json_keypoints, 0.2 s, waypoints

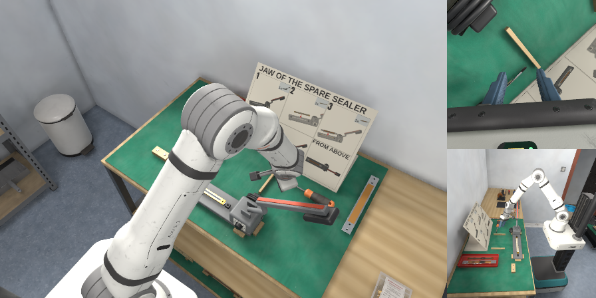R 605 -89 92, 34 22 -91, 54 75 38, 46. Base. Camera 31 -288 978, 51 36 -78, 55 -84 -3
{"arm": {"points": [563.6, -115.0, 201.8, 586.7, -113.8, 79.5, 622.5, -64.4, 104.5]}, "base": [0.0, 0.0, 0.000]}

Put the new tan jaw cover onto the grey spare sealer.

{"arm": {"points": [582.8, -164.8, 197.0, 611.6, -175.4, 76.4, 639.3, -118.8, 96.1]}}
